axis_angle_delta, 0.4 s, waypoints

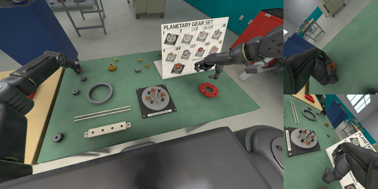R 353 -342 181, 1 0 -100, 82 58 0, 26, tips 14 13 90, 13 66 92, 5 37 62, -8 34 55, -18 33 49. L 721 312 -2, 0 0 -100, -100 0 0, 12, tips 15 -21 91, 15 -55 92, 5 -36 57, -8 -34 51, -17 -33 47. Base. Head -13 57. Camera 121 -16 481, 53 -12 -84, -22 -98 0

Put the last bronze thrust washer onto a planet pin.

right position: 0.0 0.0 0.0; rotation: -0.64 0.77 0.06 0.1; gripper: 2.6; thumb: 0.0 0.0 0.0; index: 0.0 0.0 0.0; middle: 0.0 0.0 -0.1; ring: 0.0 0.0 -0.1; little: 0.0 0.0 0.0
left position: 0.0 0.0 1.1; gripper: 0.0; thumb: 0.0 -0.4 -0.2; index: 0.1 0.6 -0.2; middle: 0.0 -0.1 -0.4; ring: 0.0 0.0 -0.3; little: 0.0 -0.1 -0.3
base: 0.0 0.0 0.0
head: 0.2 -0.1
